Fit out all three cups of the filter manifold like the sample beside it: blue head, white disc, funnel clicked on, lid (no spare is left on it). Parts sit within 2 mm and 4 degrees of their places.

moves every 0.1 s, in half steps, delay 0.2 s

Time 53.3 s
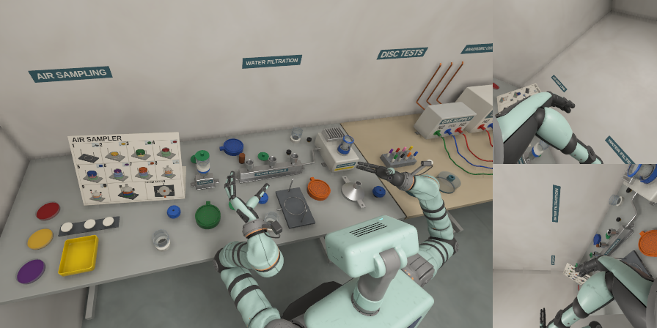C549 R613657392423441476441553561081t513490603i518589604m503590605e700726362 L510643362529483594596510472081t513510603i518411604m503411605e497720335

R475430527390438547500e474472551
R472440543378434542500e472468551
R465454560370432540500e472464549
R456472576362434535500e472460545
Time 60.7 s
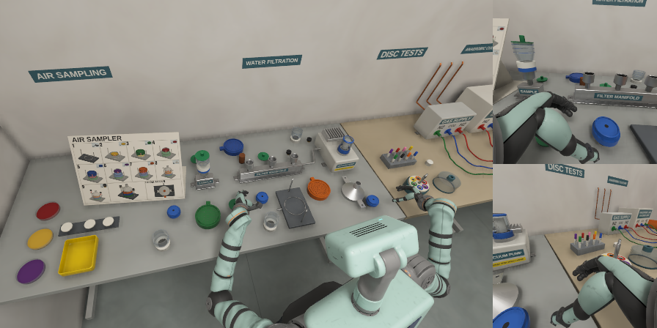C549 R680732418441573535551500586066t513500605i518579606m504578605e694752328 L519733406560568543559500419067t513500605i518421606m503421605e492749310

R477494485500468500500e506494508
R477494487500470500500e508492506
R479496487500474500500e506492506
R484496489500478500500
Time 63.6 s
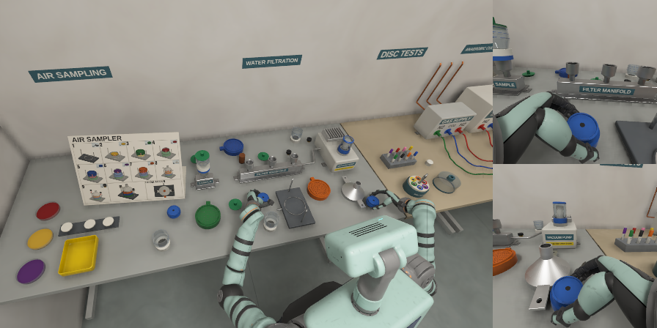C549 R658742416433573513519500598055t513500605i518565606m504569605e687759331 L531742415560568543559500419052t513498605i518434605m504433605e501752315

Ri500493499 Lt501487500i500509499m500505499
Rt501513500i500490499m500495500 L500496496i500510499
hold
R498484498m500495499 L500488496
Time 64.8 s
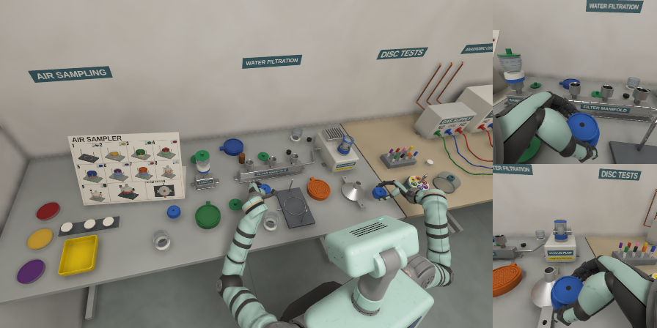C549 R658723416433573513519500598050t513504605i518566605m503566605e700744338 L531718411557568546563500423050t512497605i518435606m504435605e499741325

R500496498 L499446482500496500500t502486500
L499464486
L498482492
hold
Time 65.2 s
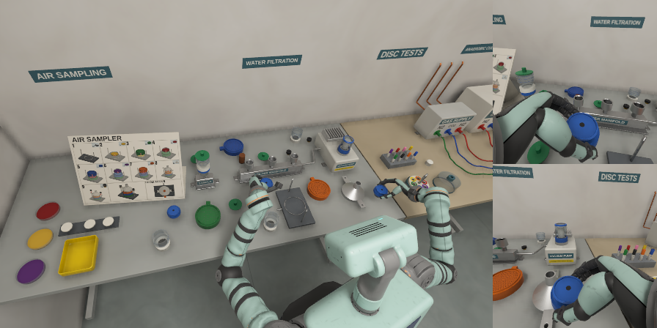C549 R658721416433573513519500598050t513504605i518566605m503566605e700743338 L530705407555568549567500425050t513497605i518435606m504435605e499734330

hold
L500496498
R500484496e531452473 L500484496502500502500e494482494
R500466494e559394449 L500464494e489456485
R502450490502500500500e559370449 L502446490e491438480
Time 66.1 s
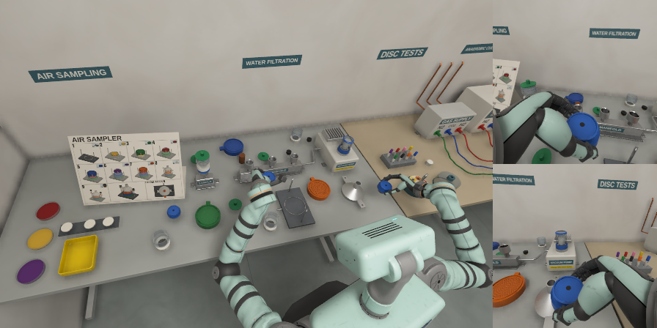C549 R658710415433573514519499598050t513504605i518566605m503566605e714711327 L531692406554568549567501425050t513497605i518435606m504435605e496718325

R496488500498500500500e512438493 L498492502498500498500e497476482
Re506470498 L498500498
hold
R500494500
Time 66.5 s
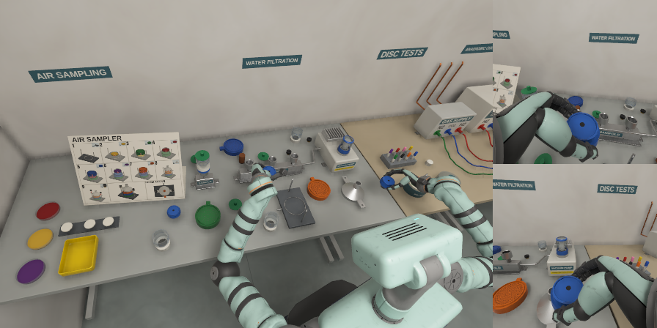C549 R658706415433573513519501598050t513504605i518566605m503566605e717697324 L530688407555568549567500425050t513497605i518435606m504435605e496712322

hold
hold
Rt502513499 B507498499
B521494496
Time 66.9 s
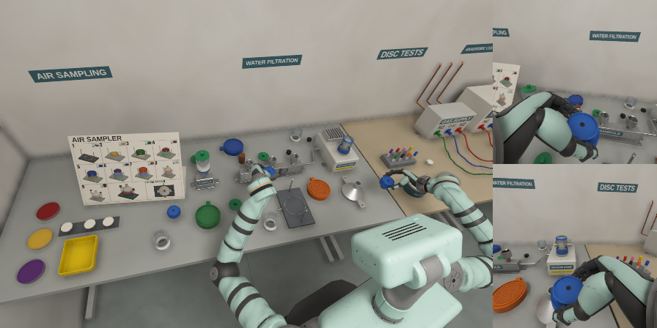C549 R658706416433573513519501598050t513504605i518566605m503566605e717697324 L530689407555568549567500425050t513497605i518435606m504435605e495712322

B535490494
B545487492
B550485492
B549486492
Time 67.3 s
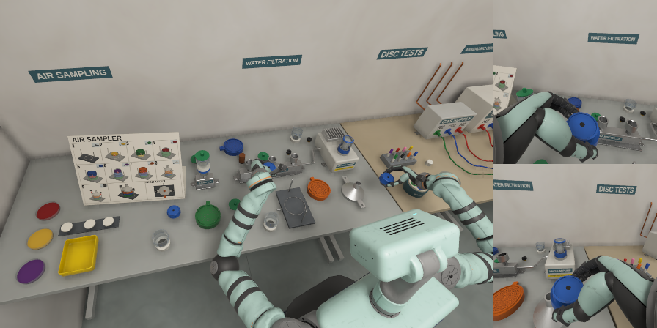C549 R658706425433573514520500598050t514504604i518566605m503566605e715697337 L530688418555568548566500425050t513497605i518435606m504435605e493712338

B542488493
B530491495
B515496497
hold
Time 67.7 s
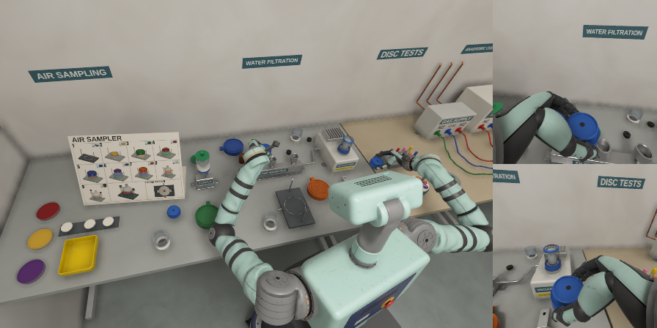C549 R656707447433573515523501597050t514504604i518566605m503566605e712697352 L528689443557568546564499423050t513497605i518435606m504435605e490712359

hold
hold
Rt500514500
hold
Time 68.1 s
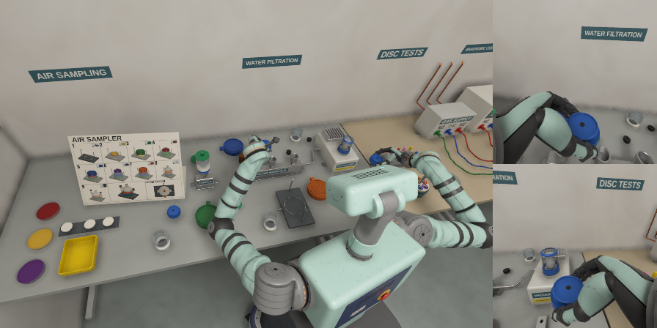C549 R657706446433573516523500597050t514504604i518566605m503566605e712697353 L529688442557568547564500423050t513497605i518435606m504435605e490712360

hold
hold
hold
hold
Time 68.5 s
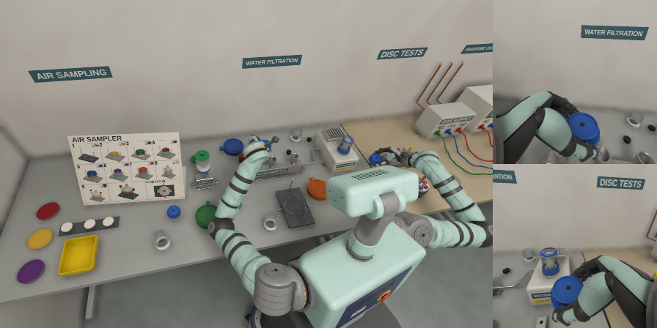C549 R657707448433573515523501597050t513504605i518566605m503566605e712697353 L528689444557568546564499423050t513497605i518435606m504435605e490712360

L494522504500510500500
L489552512500520500500
L485566513502524500500
L483568513502526500500
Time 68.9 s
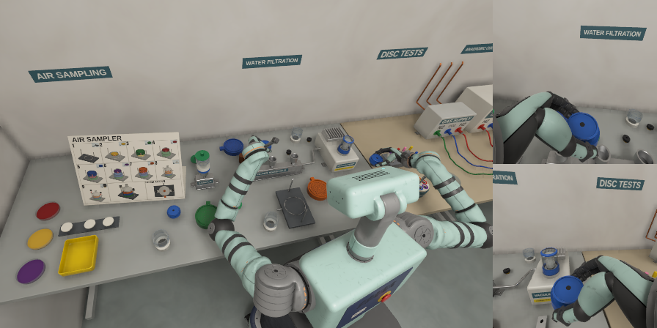C549 R657706447433573515523500597050t513504605i518566605m503566605e712697353 L528692444559568543559500419050t513497605i518435606m504435605e490715358

L485556511500522498500
L492540508500516498500
L496520502502510500500
hold
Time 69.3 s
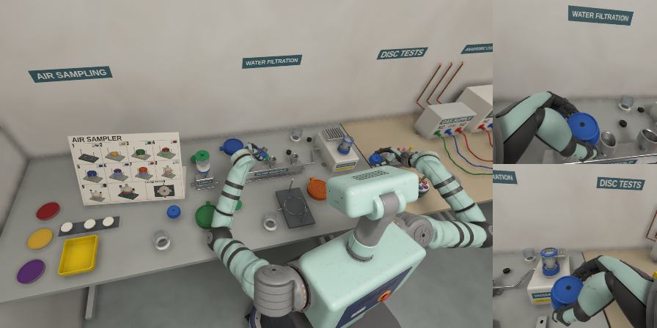C549 R656706447433573515523500597050t513504605i518566605m503566605e712697353 L525707448566568532544500410050t513497605i518435606m504435605e489721353

hold
hold
L520498509
L541500522498500500500
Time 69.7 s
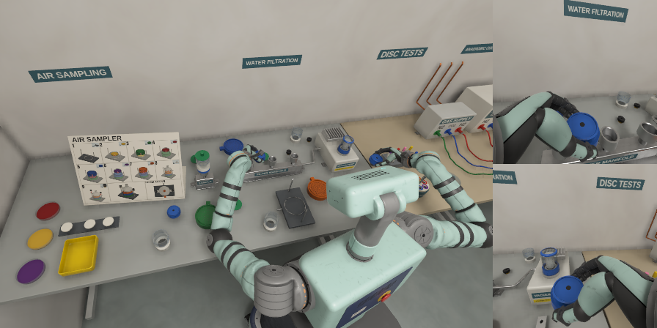C549 R657706447433573515523500597050t513504605i518566605m503566605e712697353 L525708448567568531542500409050t513497605i518435606m504435605e489721353

L553502529
L557506531
L549506526
L539510520
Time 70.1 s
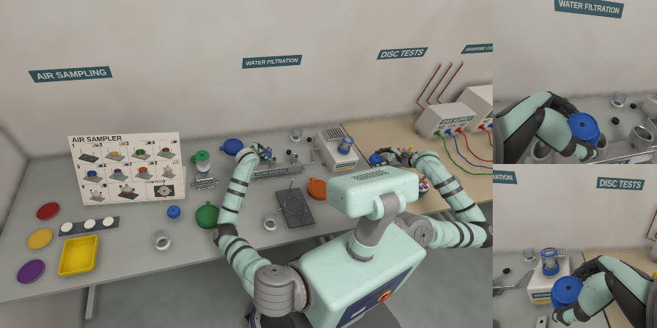C549 R657706447433573515523501597050t513504605i518566605m503566605e712697353 L536710454567568530541499409050t513497605i518435606m504435605e496719359

L525512511
L514512505e506498504
L504510500e498498500
L500508498
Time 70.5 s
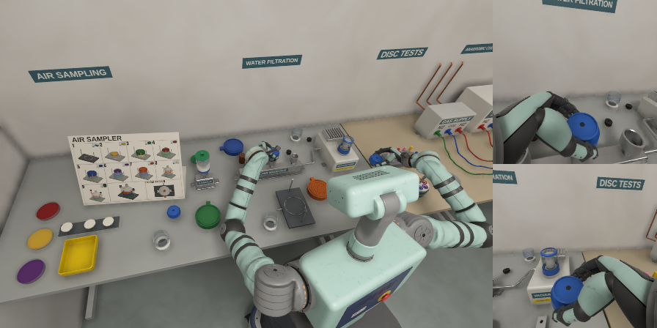C549 R657706447433573515523500597050t513504605i518566605m503566605e712697353 L542713458567568530542499409050t513497605i518435606m504435605e500719361

L498508496
L500510496
L500508496t500486500i498509499m501504500
L498506496
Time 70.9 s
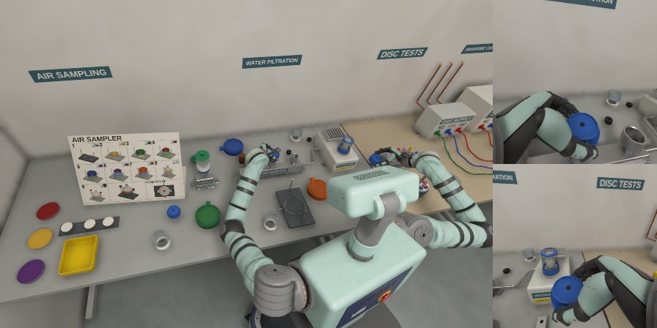C549 R657706447433573515523500597050t513504605i518566605m503566605e712697353 L543716458567568530542499409050t513497605i518435606m504435605e500720360

hold
hold
L500498498
hold
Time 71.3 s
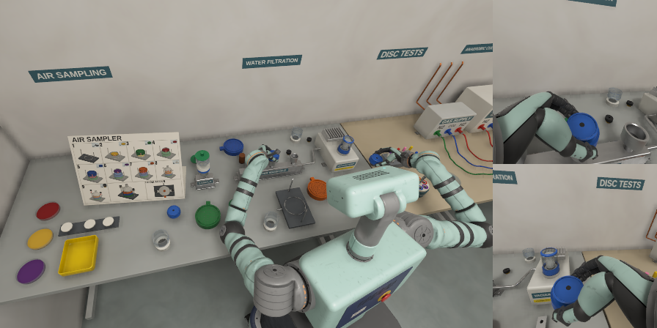C549 R657706447433573515523500597050t513504605i518566605m503566605e712697353 L543717458567568530542500409050t513497605i517435606m504435606e500721360

hold
Re491532512
Re481564521
Re475570527
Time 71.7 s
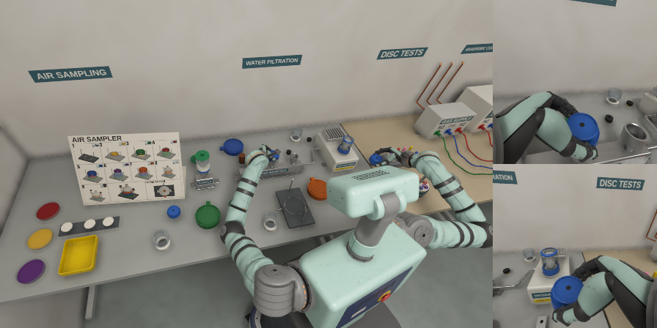C549 R657706447433573515523500597050t513504605i518566605m503566605e711700354 L543718458567568530542500409050t513497605i517435606m504435606e500721360

Re473566527
Re471560529
hold
hold
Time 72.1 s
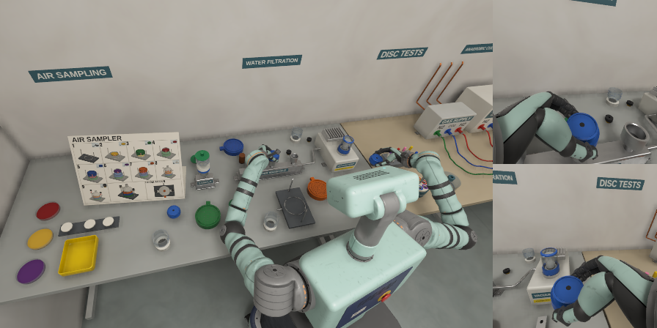C549 R657706447433573515523500597050t513504605i518566605m503566605e705715359 L543718458567568530542500409050t513497605i517435606m504435606e500721360

Rt499514500i499491499m501496499
hold
hold
R472494503e497500520 L498502496
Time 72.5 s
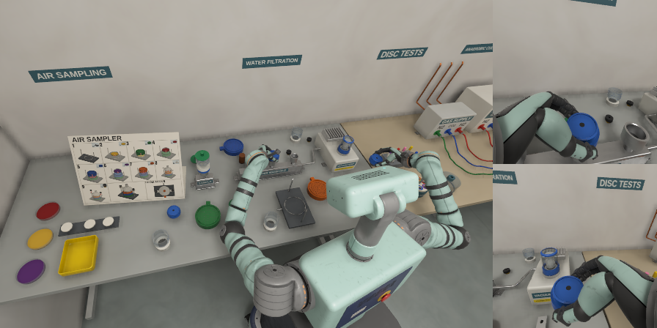C549 R657706447433573515523500597050t512504605i518566605m504566605e705715360 L543718458567568530542500409050t513497605i517435606m504435606e500721360

R443490509500498500500e496492538 L498508496500500502500
R421482512t502514500e497476554 L498510498
R407476516500498500500 L500508498
R401476515502496500500 L500506496
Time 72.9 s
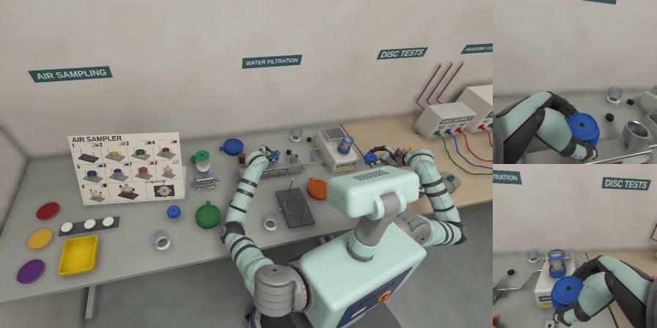C549 R646705449433573515522501598050t512504605i517565605m504566605e704713367 L542720458566569530542500409050t513497605i517435606m504435606e500721359

R399478515 L498502496t501490500i500507499m500503499
R399484515500498502500e480450581 L498500498t500497500i500502500m500501500
R399492517500496502500e472456581 L500500498t500501500i500499500m500499500
R399504517e460462580 L500500498t500501500i500498500m500498500
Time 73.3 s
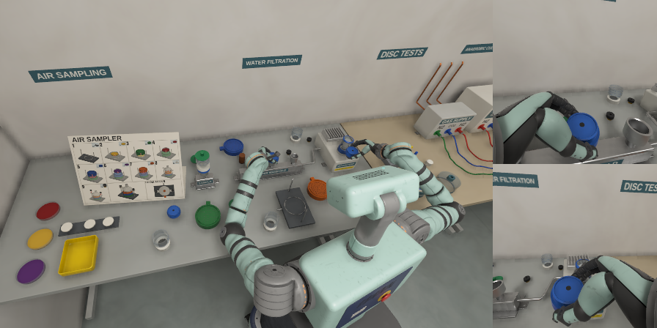C549 R624701454433573513520501598050t512504605i517566606m504566605e702702384 L542721458566569530542500409051t513498605i517435606m504435605e500722359

R401512517502496500500e454478576 L496496496t499501500i500498500m500498500
R409518516e445504571 L484476489t499502500i500497500m500497500
R417520512 L467456480500498500500t500505500i500493500m500493500
R432518509500498502500 L448450467500490500500t500505500i500488500m500489500
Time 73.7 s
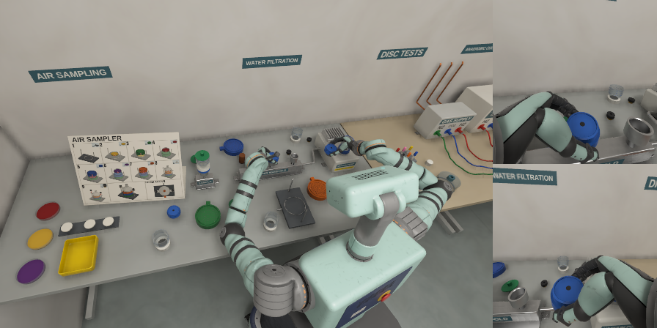C549 R602705458433573512518500598050t512504605i517566606m504566605e692697401 L541720458566569530542500409055t512500605i517432606m504432605e499722359

R450514506 L434456455500484500500t500502500i500491500
R474506501 L427472444500480500500t500499500
L421490436500478500500t500497500m499498500
Rt502514499 L419502434500476500500t500496500i501499500
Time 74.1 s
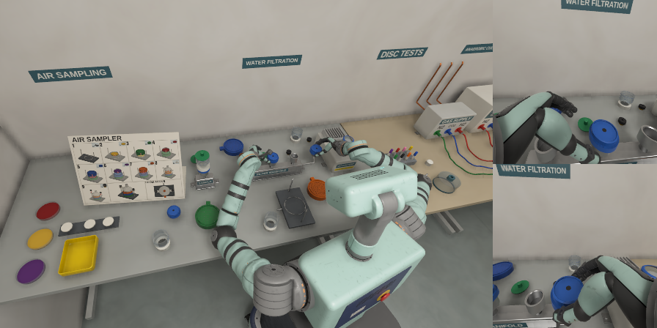C549 R591708460433573511517500599050t512504605i517566606m504566605e684702408 L527711449562569537552500414070t513504605i517422606m504422606e491722353

L419512432500476500500
L419516434498478500500
L419518434498478500500
L419518434500476500500
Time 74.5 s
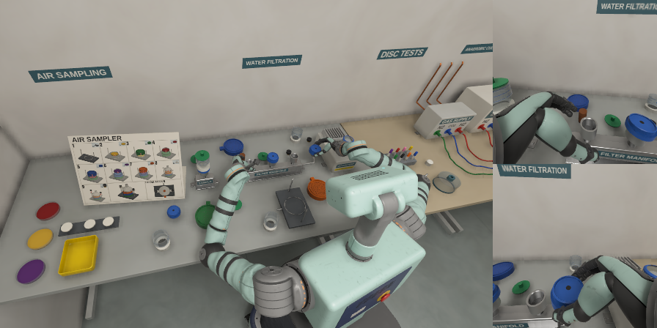C549 R591708460432573511517500599050t513504604i517566606m504566605e684702408 L509714435555569548566500425066t513500605i518421606m503421606e482728339

L421518432500476500500
L421520432498476500500
L421520434498476500500
L421520434498476502500
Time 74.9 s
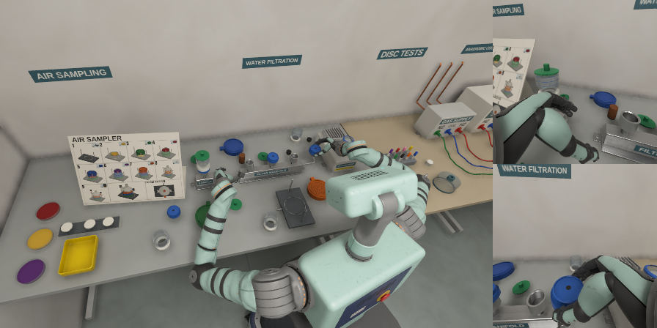C549 R591708460432573511517500599050t513504604i517566606m504566605e684702408 L491718421545569557579500438066t513500605i518421606m503421606e476733323

L421518434500476502500
L421518434500476500500
L421520434498476500500
L421518436498476502500
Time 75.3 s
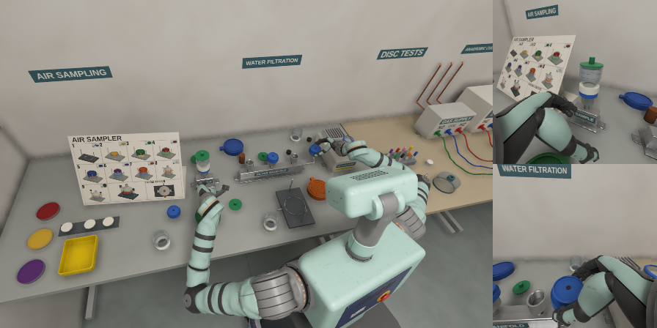C549 R591708460432573511517500599050t513504604i517566606m504566605e684702408 L473723407534569564589500453066t513500605i518421606m503421606e474735306

L423518436500476502500
L423520436500476500500
L423518436500476500500
L429516441500478500500
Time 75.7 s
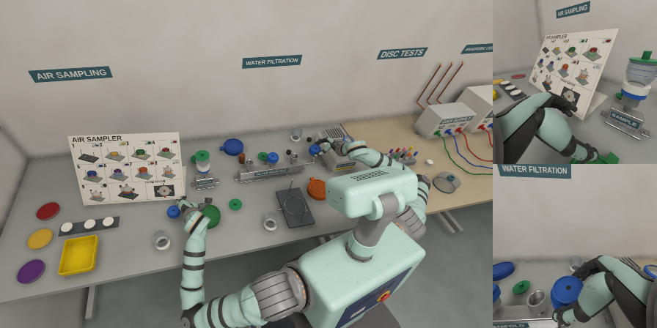C549 R591708460432573511517500599050t513504604i517566606m504566605e683702408 L455727393522569569595500470066t513500605i518421606m503421606e475735292

L437516445498480500500
L444514451498482502500
L452510460500484502500
L473504477
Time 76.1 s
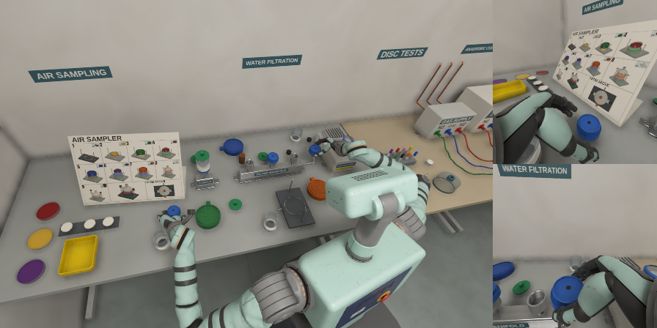C549 R591708460432573511517500599050t513504604i517566606m504566605e683702408 L440731381511570571599500485066t513500605i518421606m503421606e477735282

hold
L500498498
hold
hold
hold
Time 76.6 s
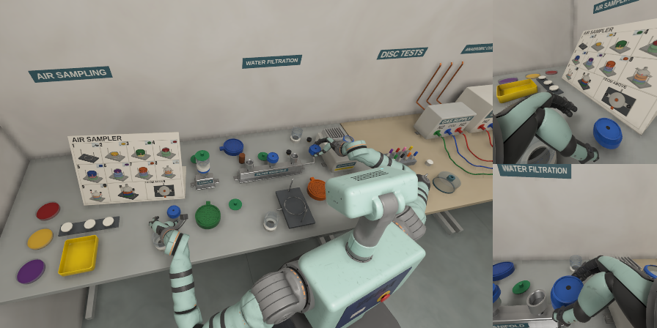C549 R591708460432573511517500599050t513504604i517566606m504566605e683702408 L436732378508570571599500489066t513500605i518421606m503421606e477735281

L504496500
hold
R502498498
hold
R502496498
hold
R488498499 L504504508
R466504504502500500500 L505516526
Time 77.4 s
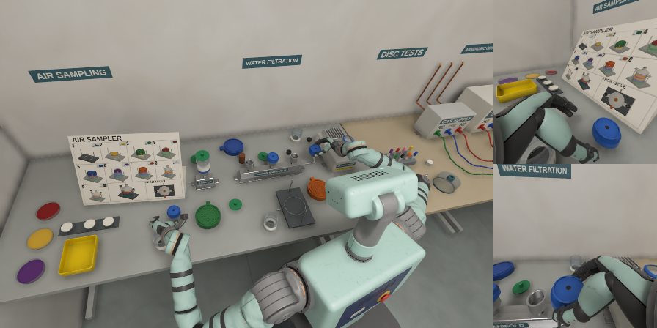C549 R591708460433573511517500599050t513504604i517566606m504566605e684702408 L437732379508570571599500489066t513500605i518421606m503421606e477735281

R447506511 L506524540
R437506515504500500500 L506528544
R439506511 L504524540
R450508506 L506518534
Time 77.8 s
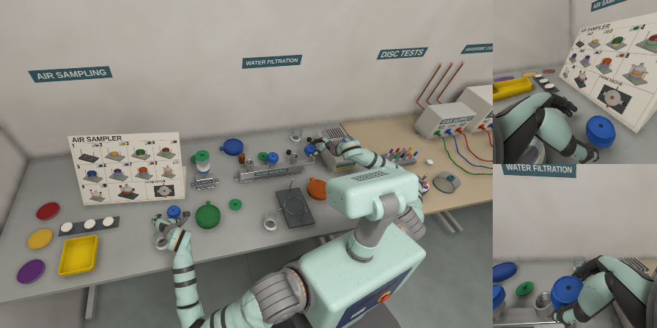C549 R583710462433573512517499599050t513504604i517566606m504566605e673706414 L438737385508570571599500489066t513500605i518421606m503421606e478738288

R464510504 L507514524t500496500i500502500m500505500
R478512503 L503508516
R492512500 L504504508
R498508498 L502500502t500497500i500502500m500505500
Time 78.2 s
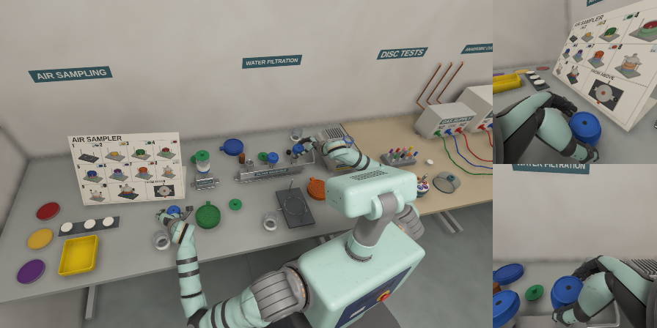C549 R572713464433573513517498599050t513504604i517566606m504566605e665710417 L438741393508570571599500489063t513498605i518422606m503424606e480740293

R502508498 Lt500497500m500505500
R502510498 Lt500497500i500502500m500505500
R502510498t500514500m499495499 Lt500497500i500502500m500505500
R502508500 Lt500501500m500500499
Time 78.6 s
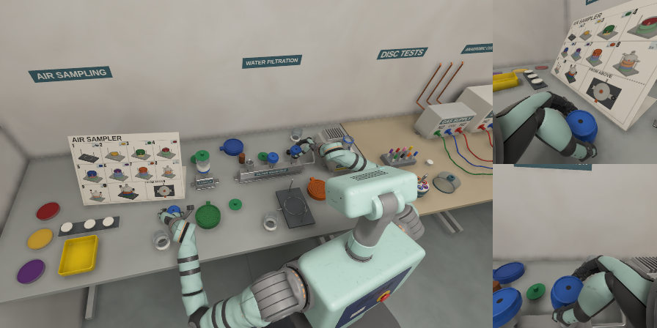C549 R571716464433573513517498599050t513504604i517566606m504566605e664712417 L438742394508570571599500489056t513495605i518424606m503429606e480740293

R500506498 Li500502500
Li500502500
R502498498 Li500502499
Lt500501500i500502500
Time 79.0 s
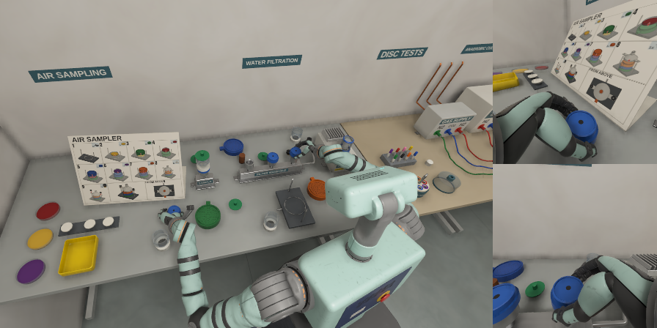C549 R571718464433573513517498599050t513503604i517565606m503566605e665713416 L438742394508570571599500489055t513495605i518426606m503430605e480740293

Li500503500
Li500505500
Lt500501500i500504500
Li500504500
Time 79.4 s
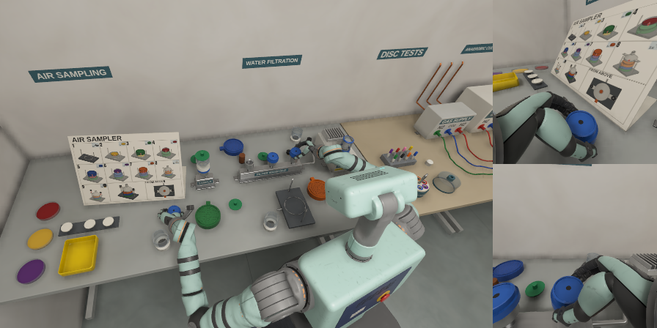C549 R571718465433573513517498599050t513503604i517565606m503566605e665713416 L438742394508570571599500489055t513496605i518429606m503429605e480740293

Lt500497500i500501500m500501500
Lt500490500i500504499m500503500
Lt501485499i500507499m500504500
hold
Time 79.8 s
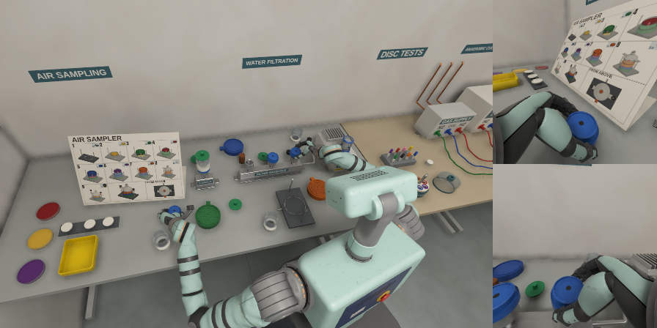C549 R571718465433573513517498599050t513503604i517565606m503566605e665713416 L438742394508570571599500489052t513496605i518432605m503430605e480740293

R500500498 L502484498t501486499i500510499m500505499
R500506498500500502500 L502464498500504500500i499511499m500506499
R502510498 L516448501500510500500
R502510498 L540440504500518500500
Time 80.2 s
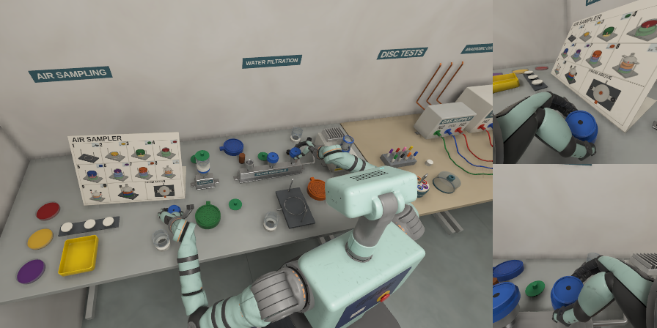C549 R571719465432572513517498599050t513503604i517565606m503566605e665714416 L439739394509570571599500487050t513494605i518432605m503431605e478739294

R502508498 L560442509500526500500
R502504498 L575452514500528500500
R502502500t500507500i500495499m500498499 L585462518500530500500
Rt499500500i500499500m500499500 L589468522500530500500
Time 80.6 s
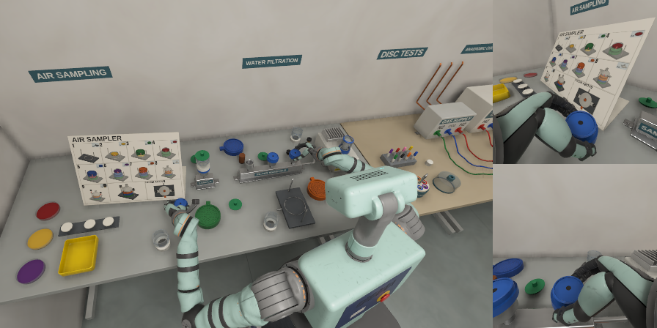C549 R571721465432572513517498599050t513503604i517565606m503566605e665715415 L451727396521570568596500471050t513494605i517432605m503432605e475735295

R500500498t499499500i500501500m500501500 L589472526500530498500
R500500498t499499500i500502500m500502500 L588474534500530498500
R510488496t500499500i500503500m500503500 L584474542500530500500
R524466495t500498500i500503500m500503500 L580472548502530500500
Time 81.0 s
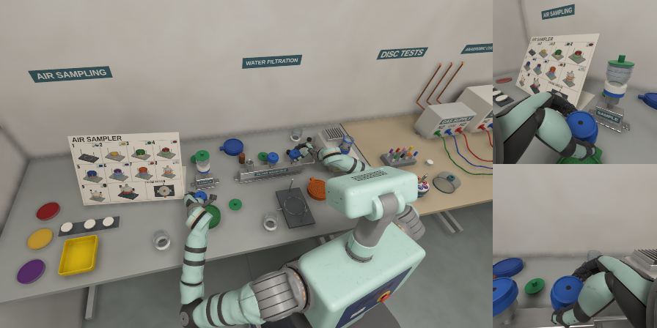C549 R571722465432572513517498599053t513501604i517567605m503567605e665715415 L471721402535570562587500450050t513494605i517432605m503432605e473734301

R540446498500504500500t500495500i500507500m500507500 L575470556502530498500
R552436504500514502500t500491500i500514500m500513501 L569470565500530498500
R553444527500524502500t500495500i500512500 L559472573500530500500
R545462558500528502500t500499500 L548472580500528500500
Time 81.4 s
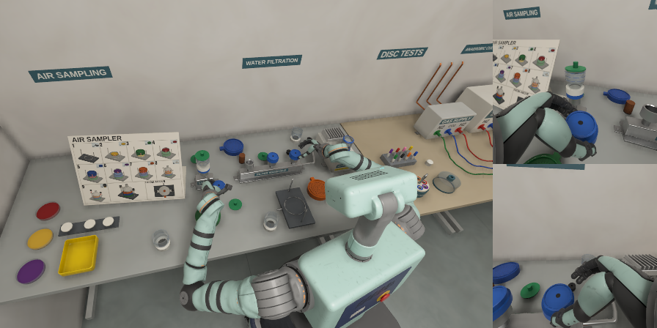C549 R579712465432572516522499598066t513496604i517575606m503574605e671709415 L487716414549570553574500432050t513494605i517432605m503432605e471730316

R538482580500528500500t500503500 L538472582500528500500e518474587
R534502588500528500500t500503500 L530474580502526498500
R530520588502530502500 L523478569502522498500
R528532581502530502500 L515482557502518500500
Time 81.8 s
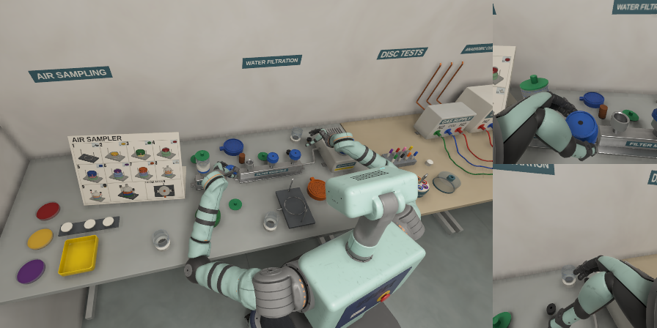C549 R588708482437572529542499591073t513496605i517582606m503581606e669706417 L497711432559570541558499418050t513494605i517432605m503432605e474724334

R526540575502528500500 L510486539502512500500
R521544567502526500500 L505492516
R517542555502524500500
R512534541502518500500
